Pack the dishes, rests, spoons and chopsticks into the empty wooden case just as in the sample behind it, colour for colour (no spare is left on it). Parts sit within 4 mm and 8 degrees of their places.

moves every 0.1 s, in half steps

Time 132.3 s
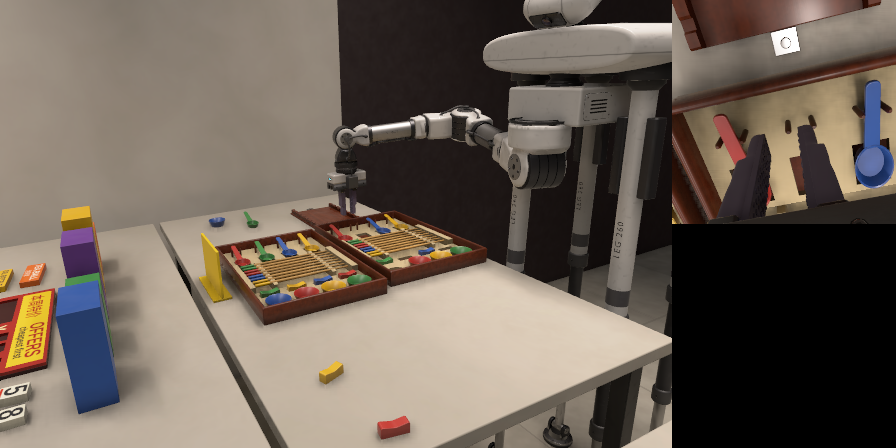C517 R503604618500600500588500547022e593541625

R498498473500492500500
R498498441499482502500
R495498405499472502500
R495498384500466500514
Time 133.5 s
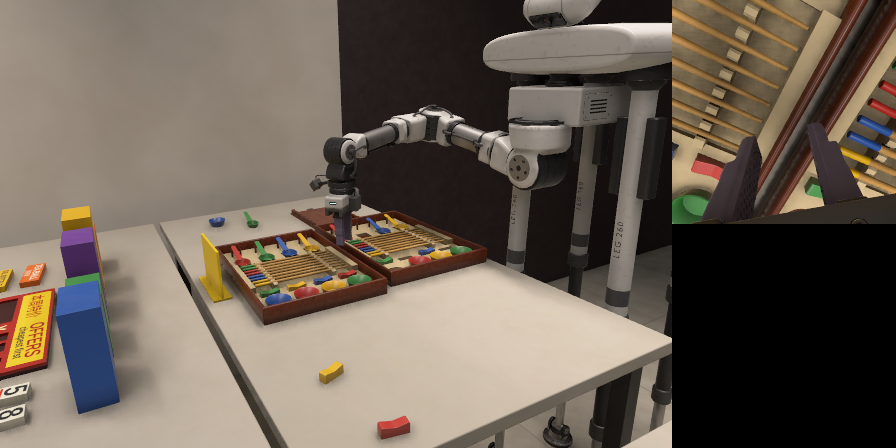C517 R500604548500600500537500593036e566538613

R494500366499460502500
R494500366499460502500
R496500367498462499500
R494500366498462499500
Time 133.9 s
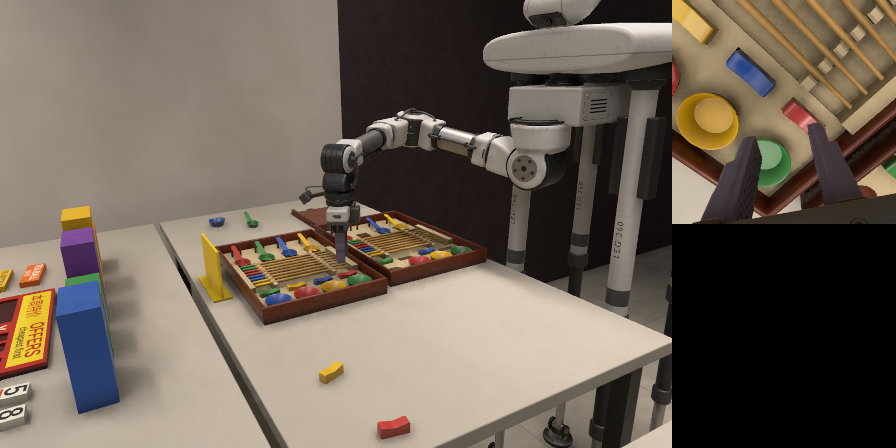C517 R499603520500600500509500600036e549539598

R494500366500460500500
R494500366500460500500
R494500366499462502500
R493502368499462502500
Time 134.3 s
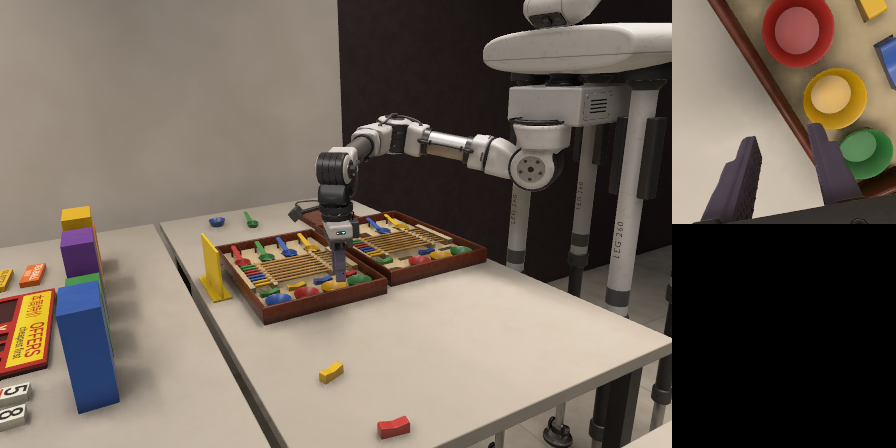C517 R497603492500600500480500598036e534540577

R493500368500462500500
R494500366500460500500
R494500366497460501500
R494500366497462501500
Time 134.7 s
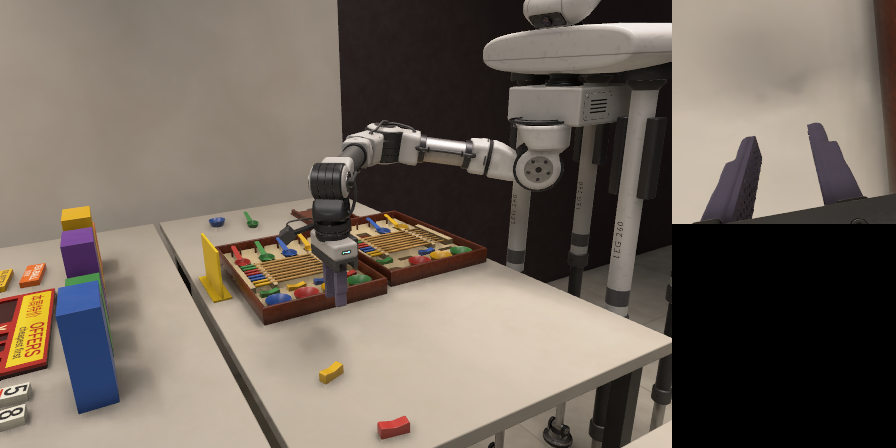C517 R496604464500600500453500588036e526542552

R494500366500462500500
R495502369500462500500
R494506381499466502500
R494510403499470502500
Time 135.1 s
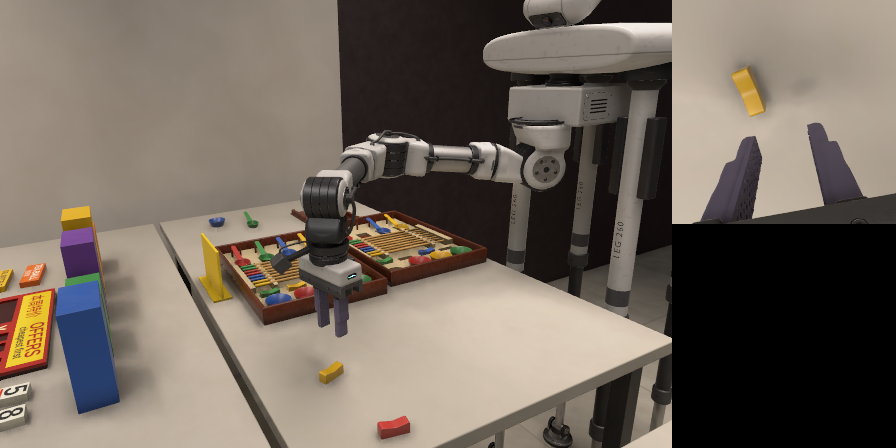C517 R495604437500600501432500574036e526545525

R495514433499478502500
R496518462497488501500
R497512486497494501500
R497504497
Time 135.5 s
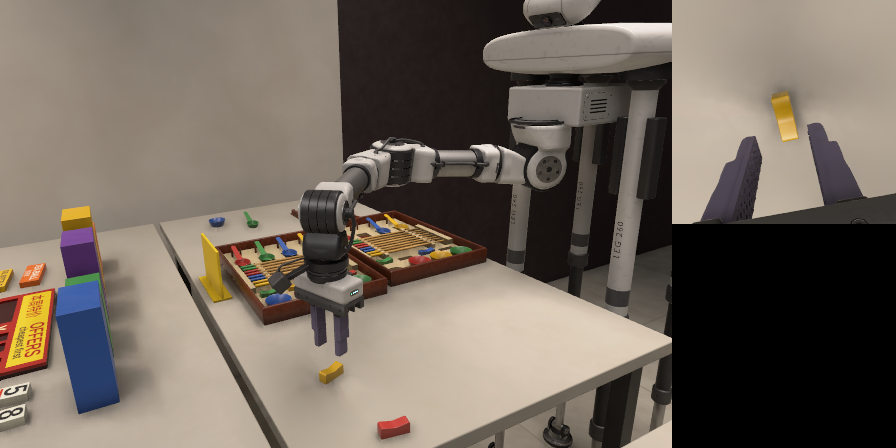C517 R495607430500600500426500567036e528547515

hold
hold
R499524502500502500494
R499546502
R499556502
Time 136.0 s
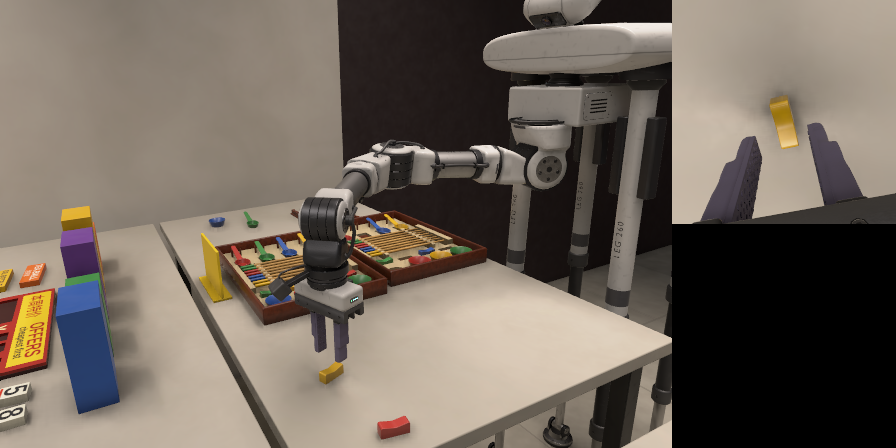C517 R495612430500600500426500568035e527549515

R499548502
R500532500
R500518500500500500479
hold
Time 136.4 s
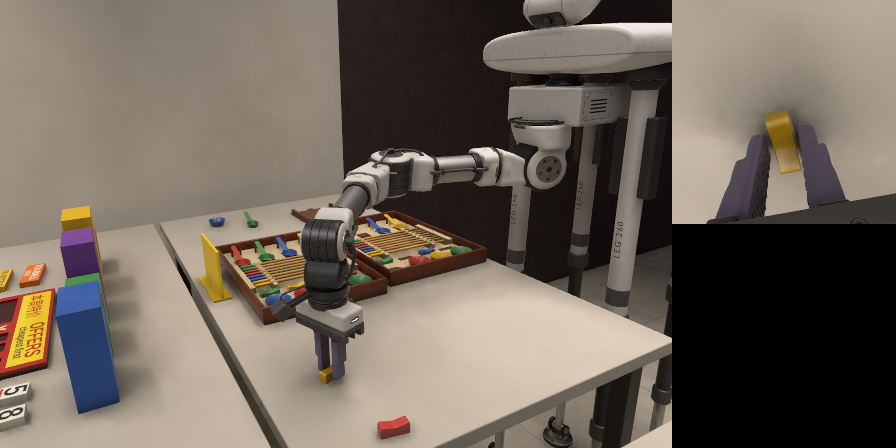C517 R495619430500600500426500568023e527553515

R500500500
hold
hold
R500482500
R500462504
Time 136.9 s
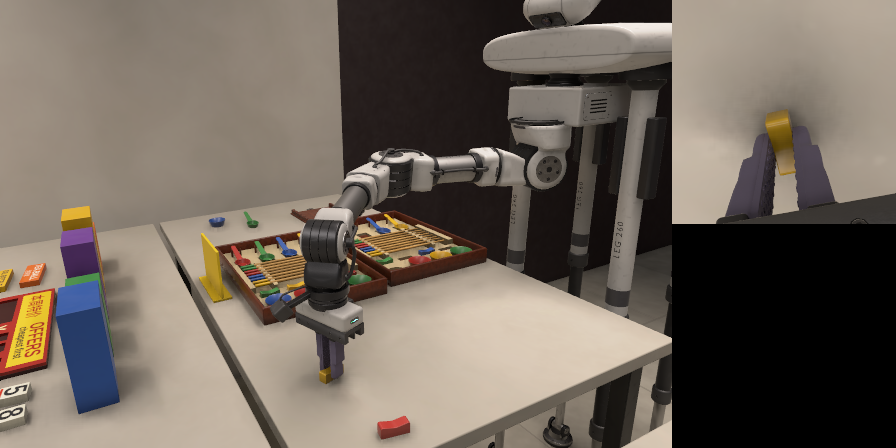C517 R495618430500600500426500568015e527552515

R507434520500504500500
R517422543500508500500
R527434578500508500500e487464590
R536462603501508498500
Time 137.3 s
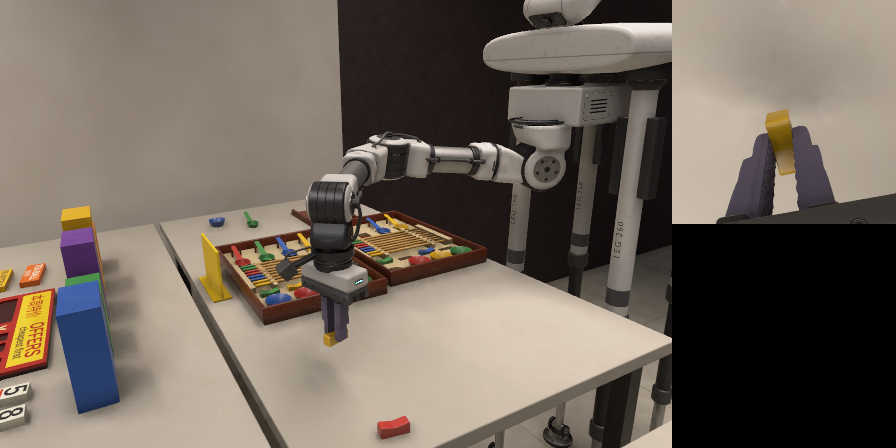C517 R498604439499600500429500571015e526545526

R541486618501510498500
R544496621501510498500
R546500622501510498500
R546502622501508498500
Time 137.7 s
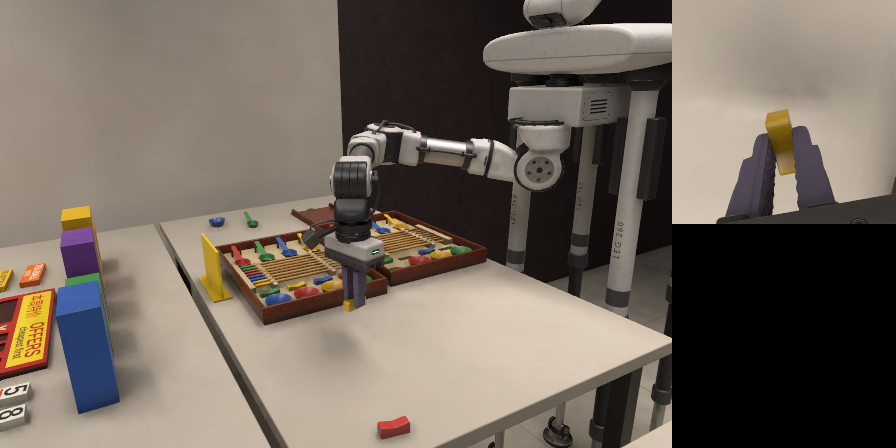C517 R507602464499600500434500575015e526541552

R544502621501508498500
R544500621501510498500
R545500619501510498500
R545500619501508498500e559500616
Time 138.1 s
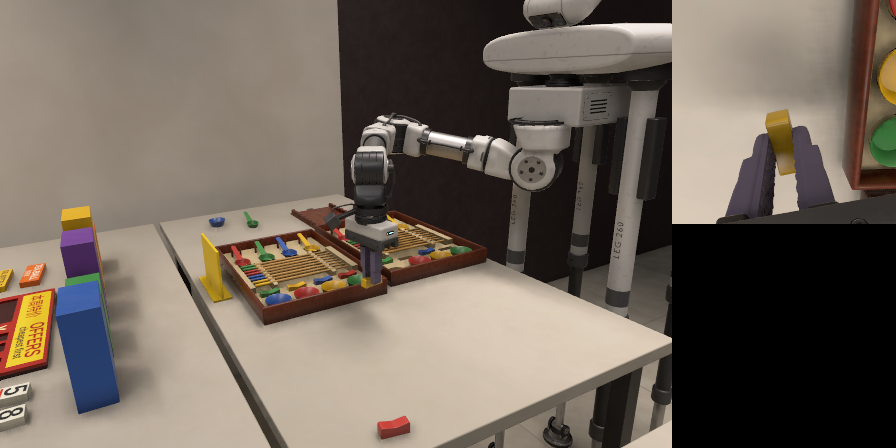C517 R516602489499600500439500579015e535539577

R544500621501508498500e568506614
R544500621501510498500
R544500621501510498500
R545500619501510498500
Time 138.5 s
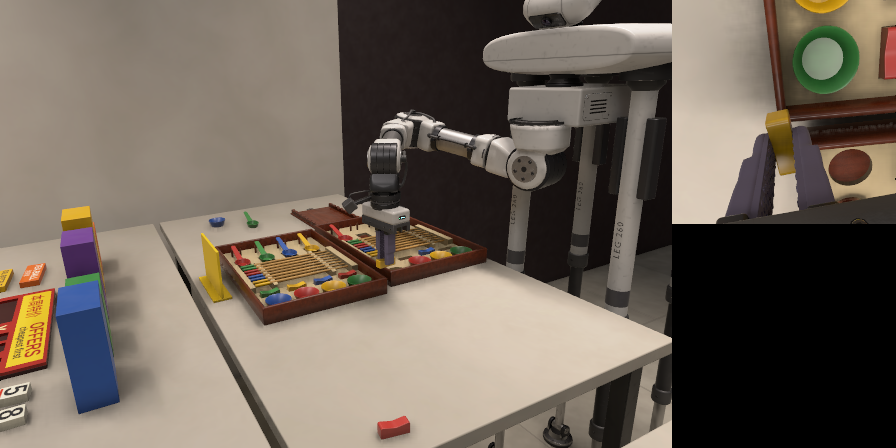C517 R525602514500600500444500583015e551540600

R545502619500508500500
R543502619500508500500
R543502619501510498500
R542504616501510498500
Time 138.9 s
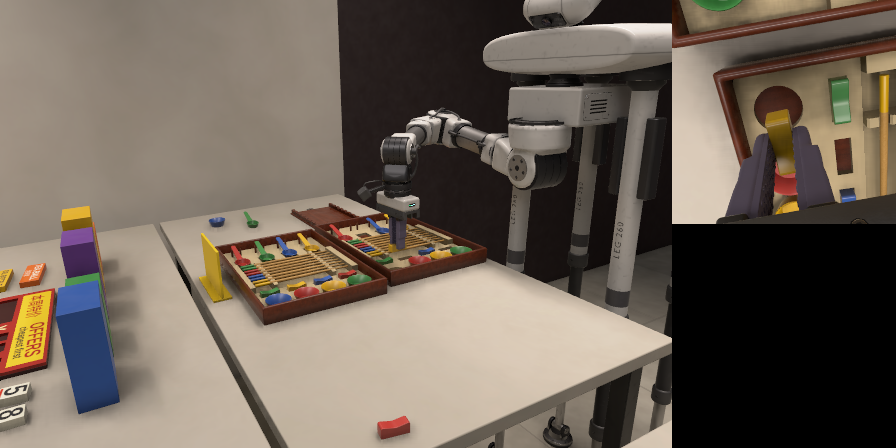C517 R534603539500600500450500587015e576541619

R536516599500508500500
R528526574500506500500
R515530543
R505528515
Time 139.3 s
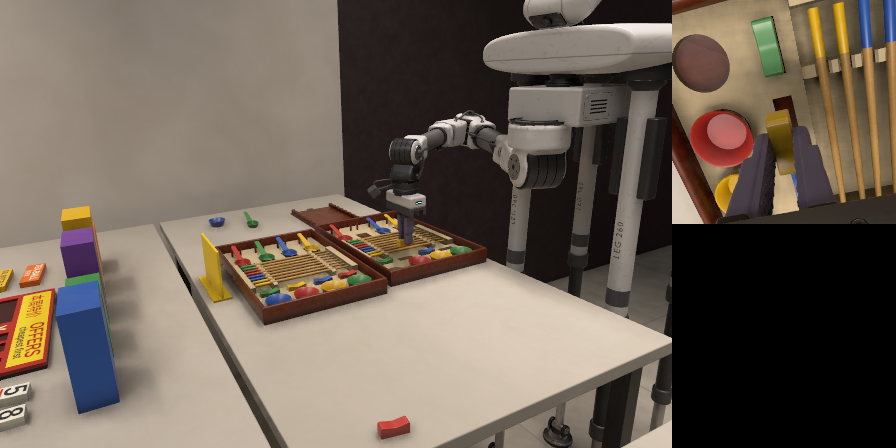C517 R540607555500600499454500589015e596545626

R499518502
hold
hold
hold
hold
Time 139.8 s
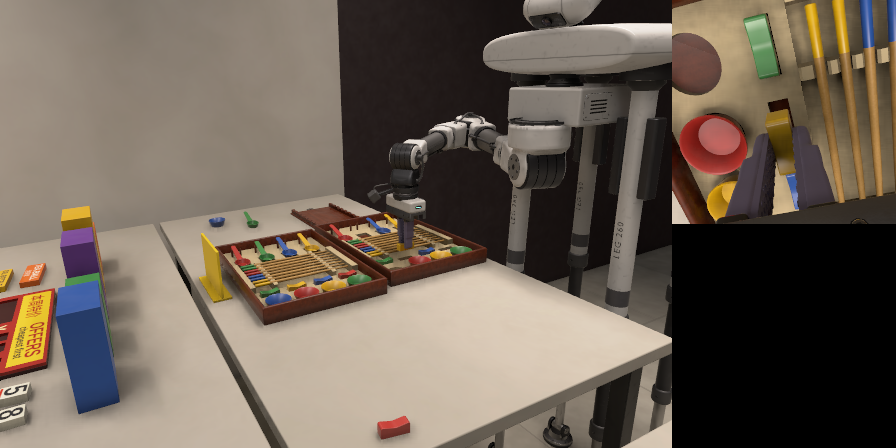C517 R540609555500600500454500589015e596546626

R500512500e499512502
R503524499e497520501
R503532499
R500530500
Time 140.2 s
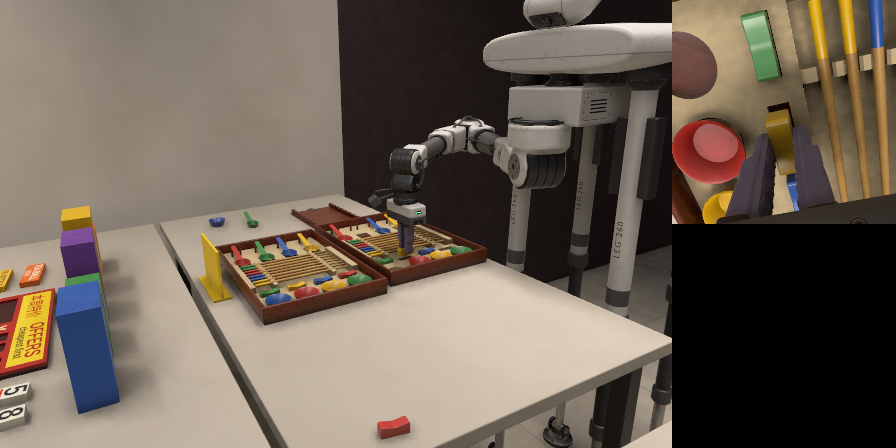C517 R540614555500600500454500589015e596549626

R500522500
R500514500500502500510
R500508500500502500508
R500504500500500500500
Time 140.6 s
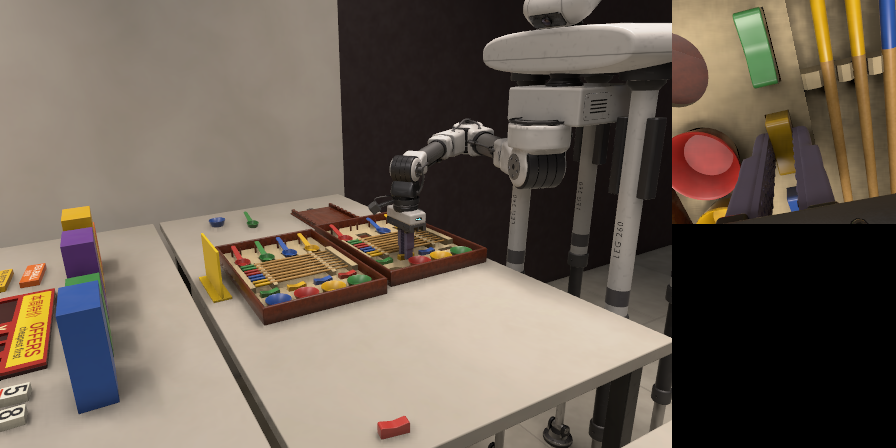C517 R540617555500600500455500589015e595551627

hold
hold
hold
hold
R500474500
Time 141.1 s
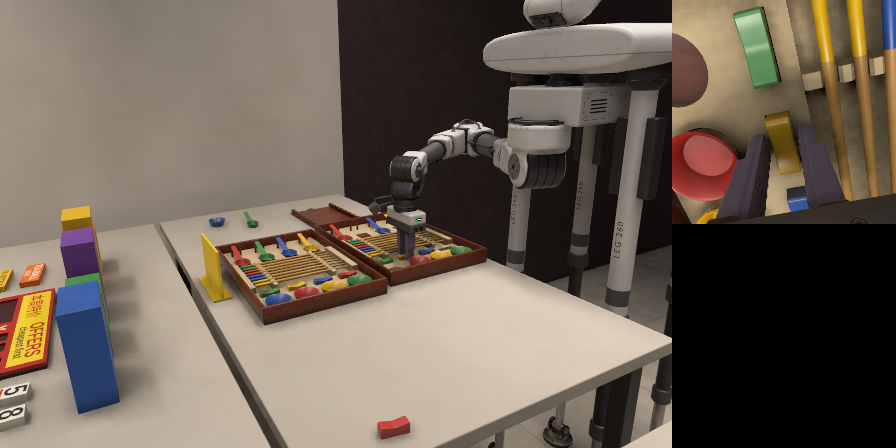C517 R540617555500600500454500589023e595551627

R499448493
R493436463
R489442425500502500500
R485464393500504500500
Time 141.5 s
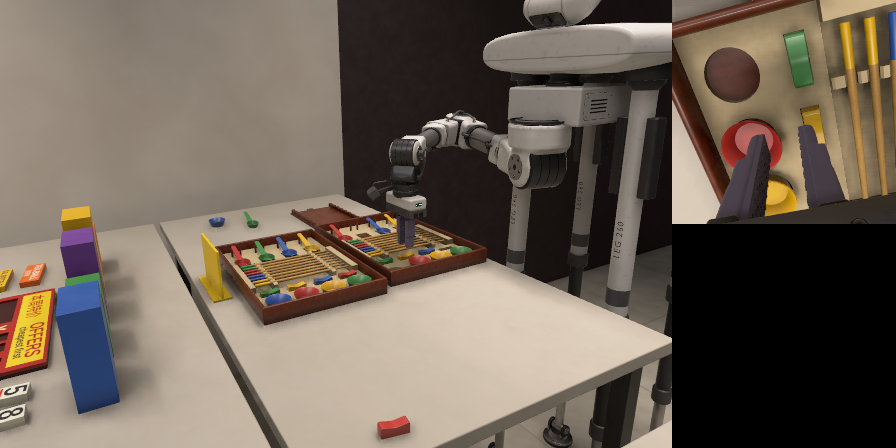C517 R539605545500600500455500589023e588544624

R483486377500506500513
R481498371
R481500370500504500500
R481500370500504500500
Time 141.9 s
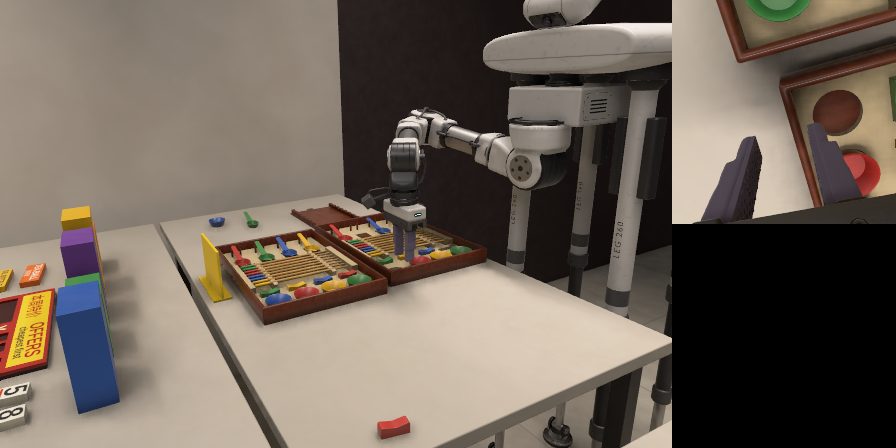C517 R535604521500600500458500591036e559539608

R481500370500504500500
R481500370500504500500e402500385
R481500370499504502500
R481500370497504501500
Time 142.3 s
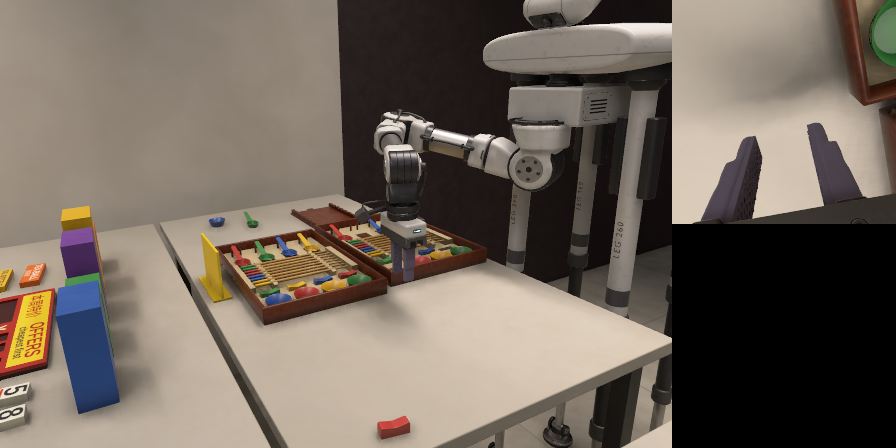C517 R531604494500600501461499592036e538538583

R480500369
R480502369500504500500
R481502370
R481500370499504502500
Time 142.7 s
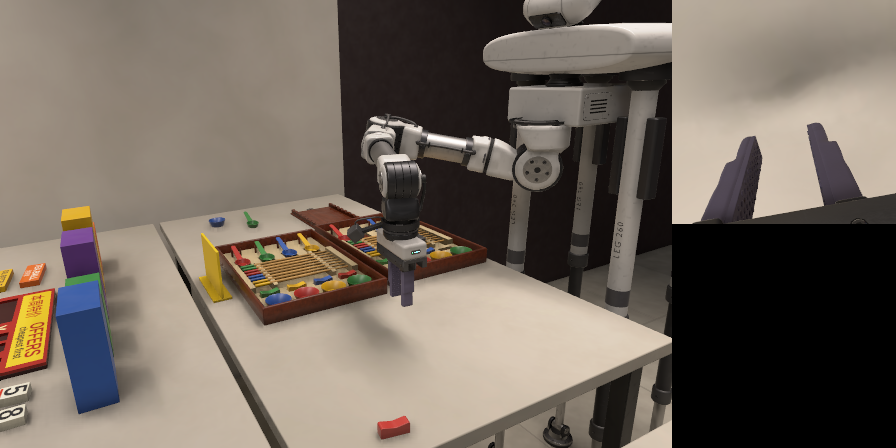C517 R527604463501600501463499593036e527538556

R479500371497504501500
R479500371497504501500
R480502369499504502500
R480500369499504502500
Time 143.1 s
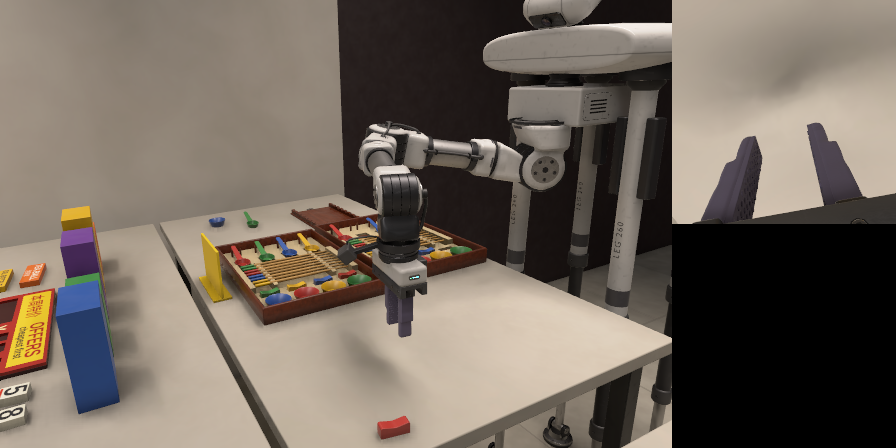C517 R523604435500600501466500594036e526540529

R479502371
R479502371499504502500
R478502373
R481506387499504502500
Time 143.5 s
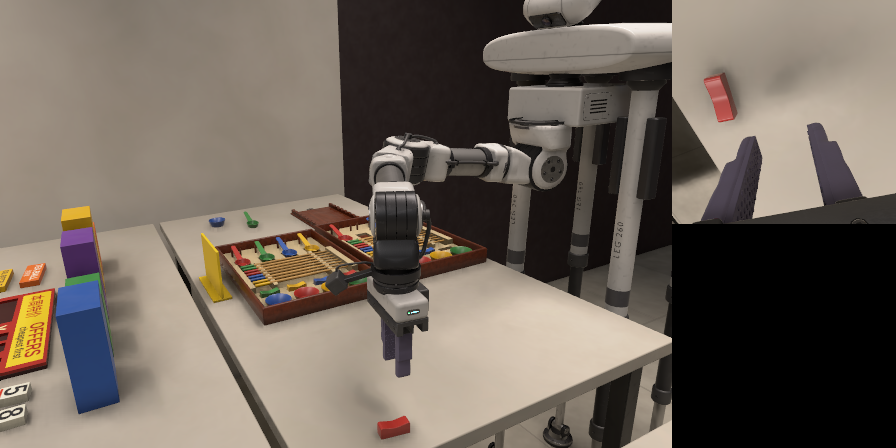C517 R520604408500600501469499595036e533543500

R484512407
R487516436
R489518463
R491512485
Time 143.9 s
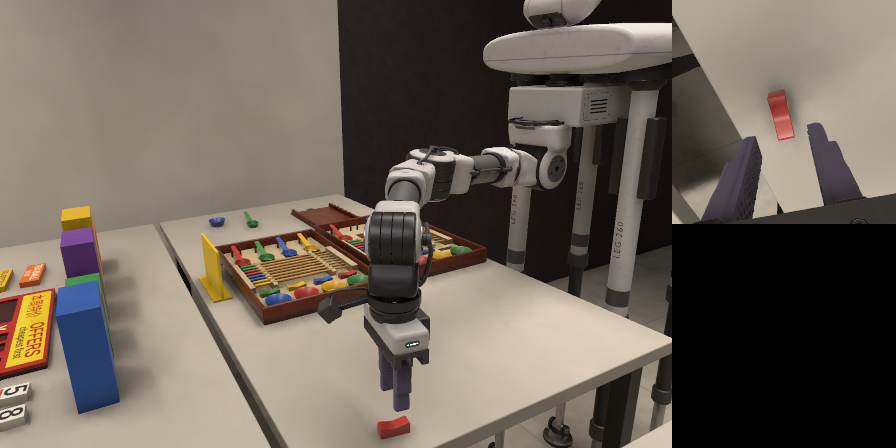C517 R518607396500600501470499595036e543548483

hold
hold
hold
R499524502500502500494
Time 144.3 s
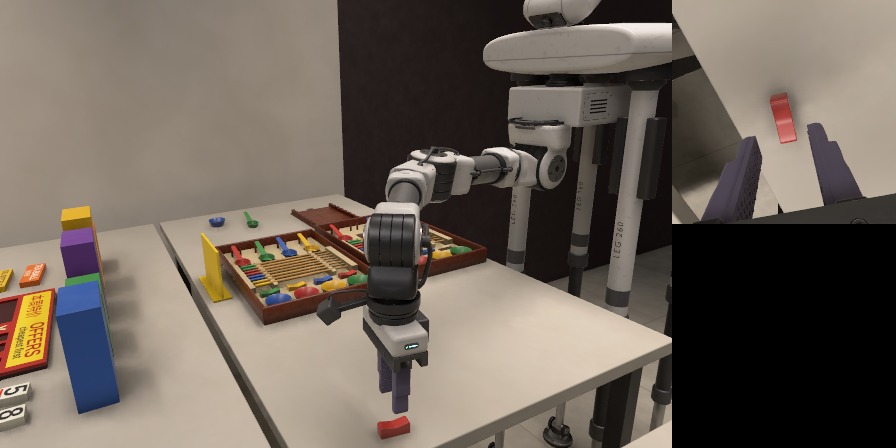C517 R518607396500600500470500595036e543548483

R502546501500504500500
R502556501
R500546500
R500532500
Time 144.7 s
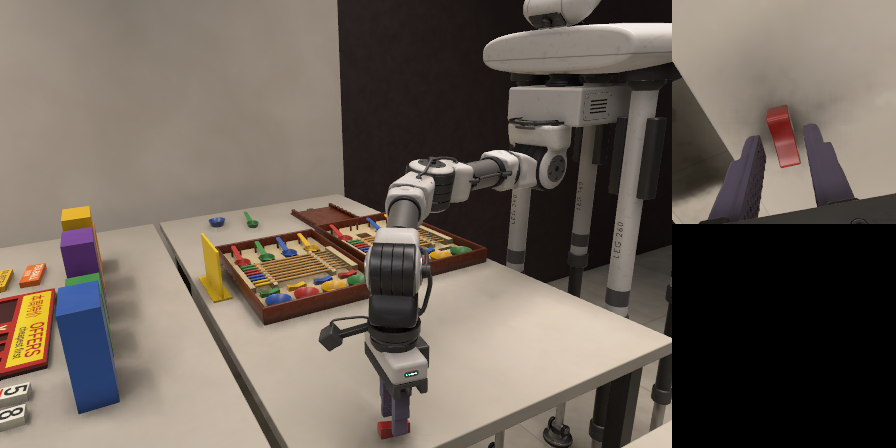C517 R518618396500600500471500596030e543553483

R500518500500500500479
hold
hold
hold
R500482500
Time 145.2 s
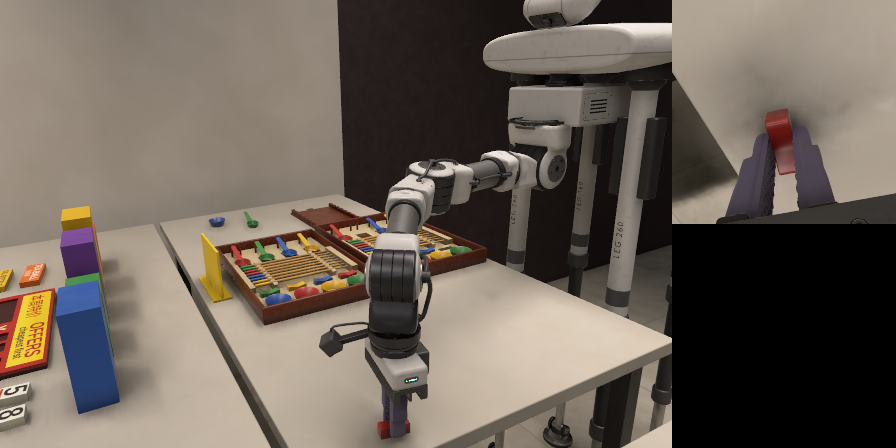C517 R518619396500600500471500596015e543554483

R500460500
R498426499
R499404502
R500388500
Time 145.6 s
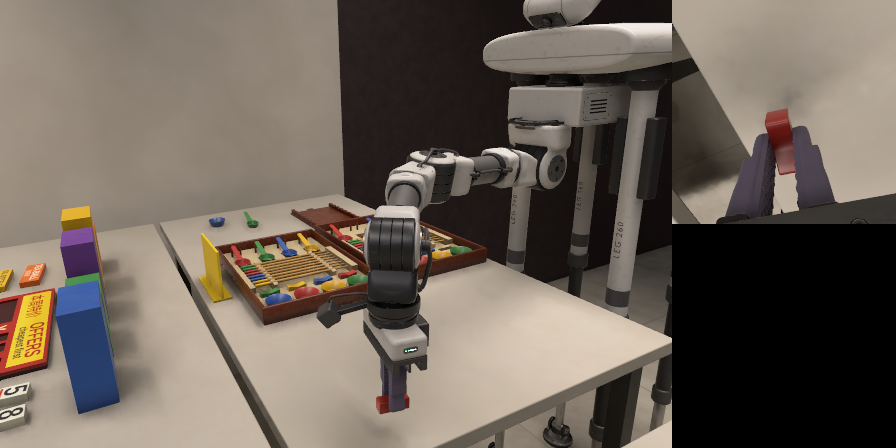C517 R518606396500600500471500596015e543547483

R500386500
R501396498
R500414500
R498440499
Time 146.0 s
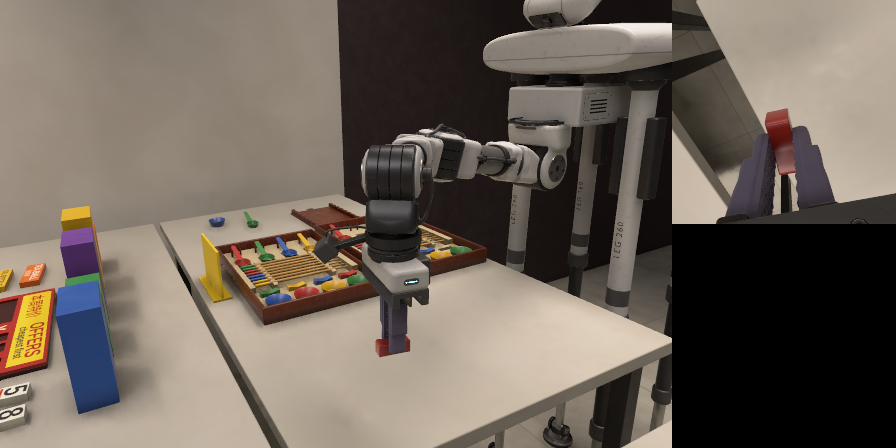C517 R518584396500600500471500596015e547537481

R498460499
R501480498
hold
hold
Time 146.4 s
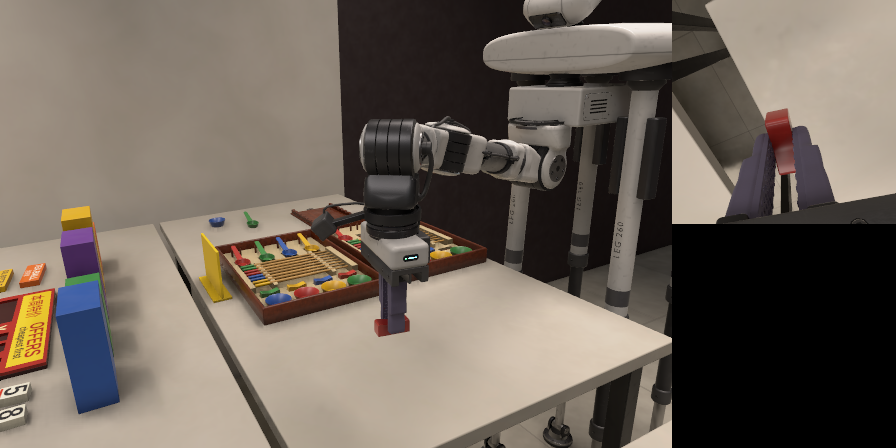C517 R518579396500600500471500596015e549535480

R499502502
hold
hold
hold
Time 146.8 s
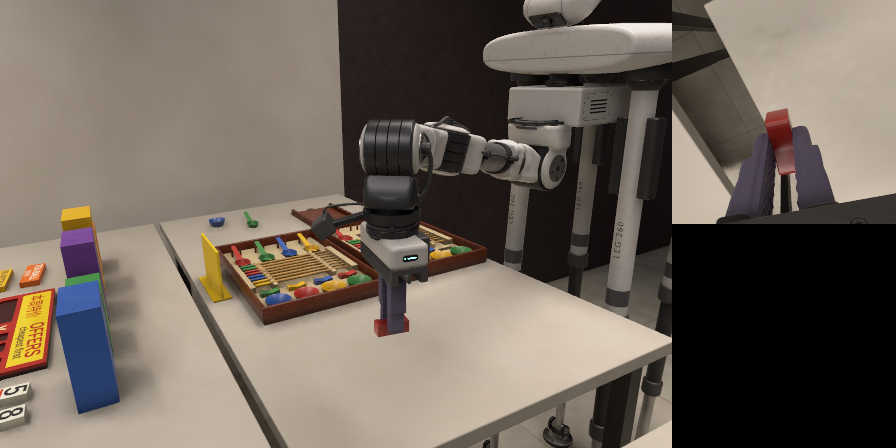C517 R518579396500600500471500596015e548535480

B500498499
B501495496
B503491493
B504487490
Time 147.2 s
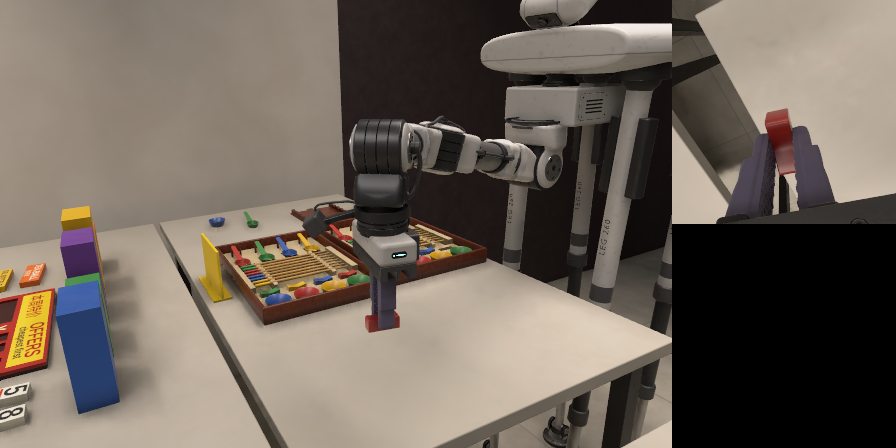C517 R514579400500600500473500596015e546535483

B505483487
B506479484
B507475482
B508472480
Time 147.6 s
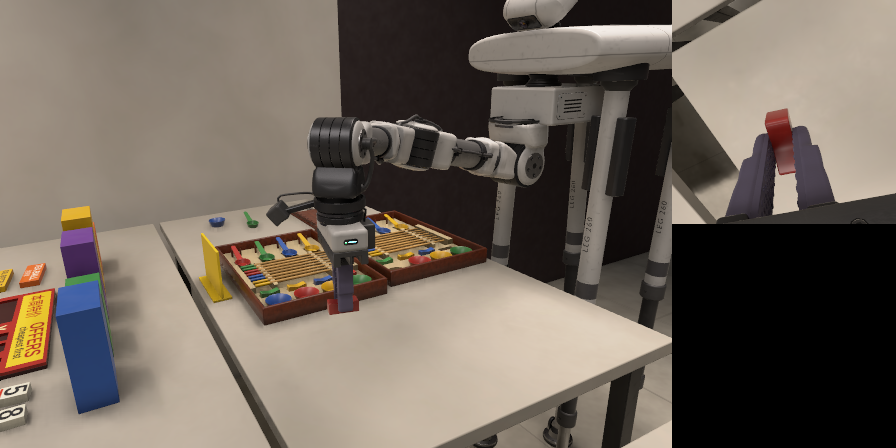C517 R499579415500600500477500597015e537535494

R500500500 B509469477
B509467475
B510464473
B510461471
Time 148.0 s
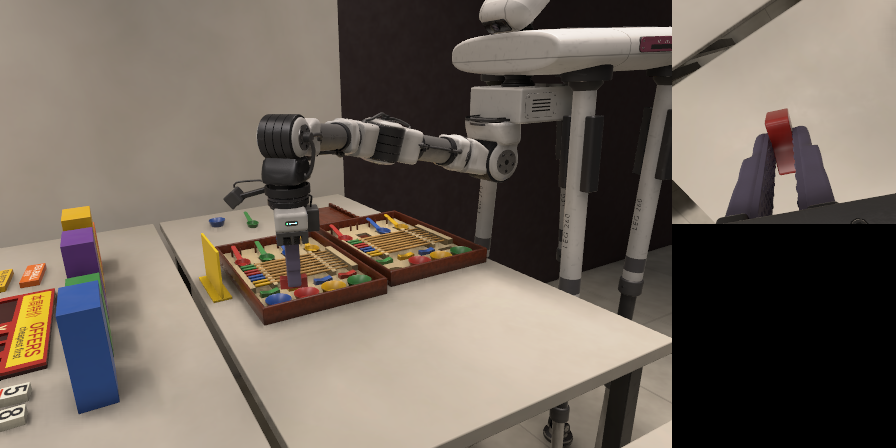C517 R479579438500600500484500599015e522535514

B511459469
B512457468
B512456467
B512455466
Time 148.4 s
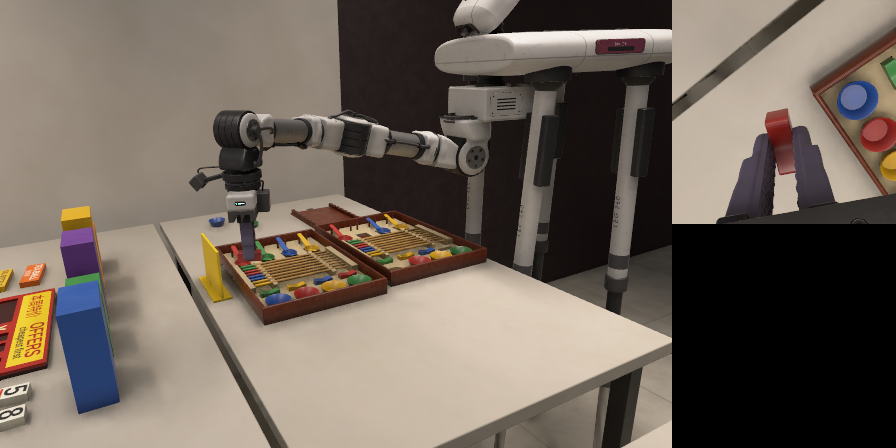C517 R455579471500600500494500600015e506535542

B512454466
B513453465
B513453465
B513453465
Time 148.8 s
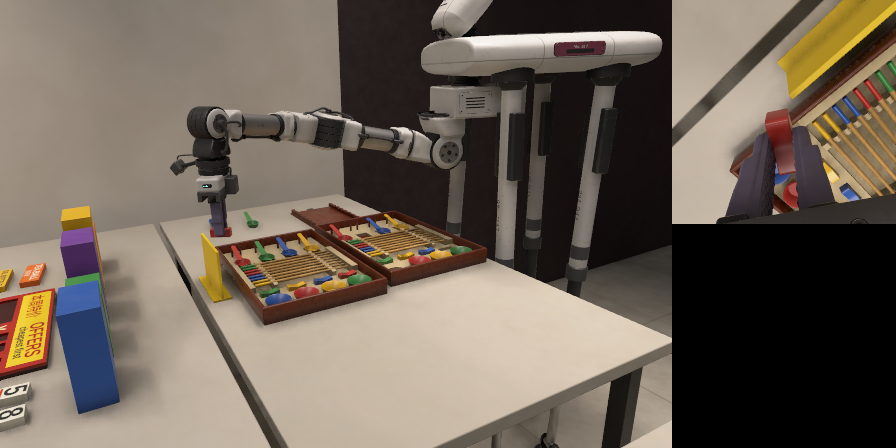C517 R432579508500600500504500600015e491535573

B512454466
B512455466
B512456467
B512457468
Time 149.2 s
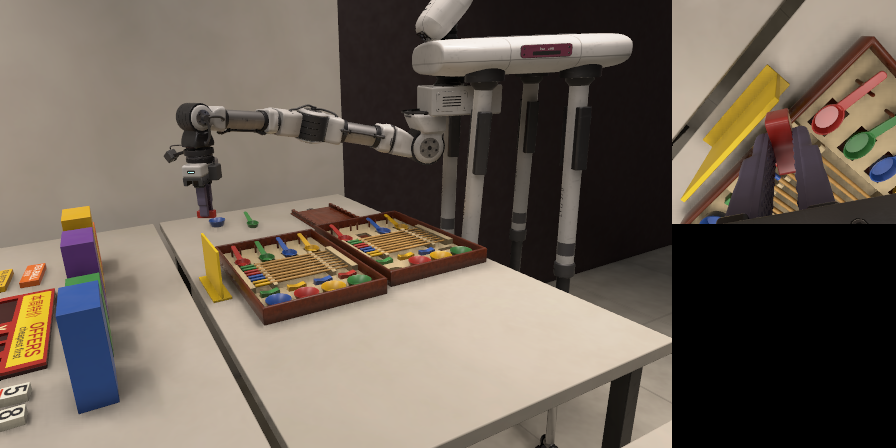C517 R415579546500600500514500599015e479535605

B511459469
B510461471
B510463473
B510466475
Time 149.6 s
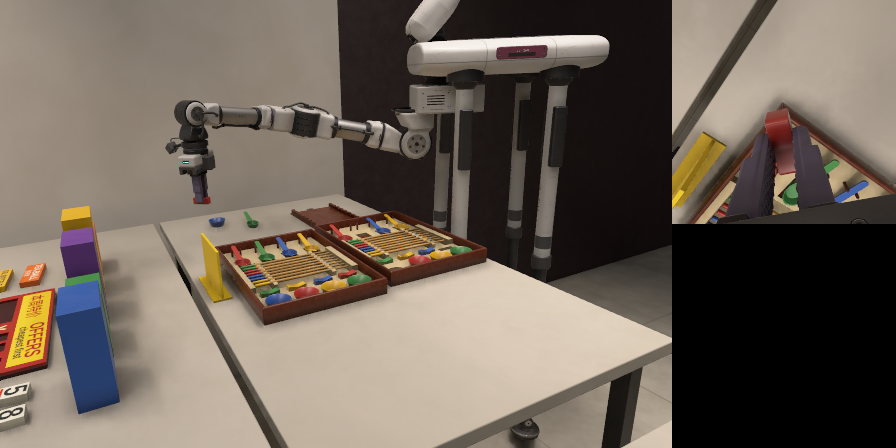C517 R403579579500600500522500598015e472535634

B509469477
B508473479
B507476481
B506479484
